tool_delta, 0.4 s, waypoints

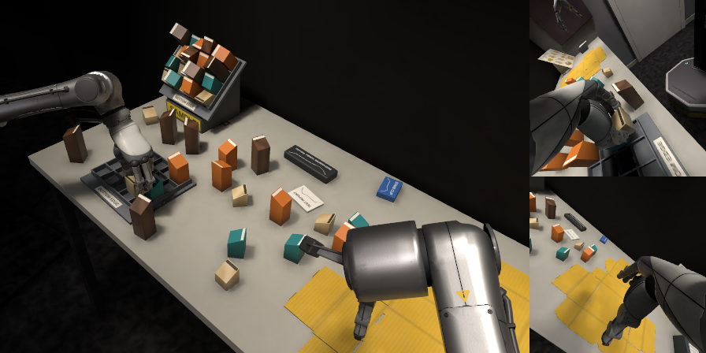R 190 566 390, 0 100 0, 60 0 80, 104, tips 9 -10 133, 25 112 135, 6 113 135, -11 113 131. L -277 739 821, 0 100 0, -73 0 68, 32, tips 15 -26 134, 26 -74 135, 7 -74 135, -11 -47 60. Base. Camera 830, 3 65 76, 100 -5 0

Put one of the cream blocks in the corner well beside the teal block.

R500500500m500500500 L500500532500500500485t503465487i497519494m499517493r500500500
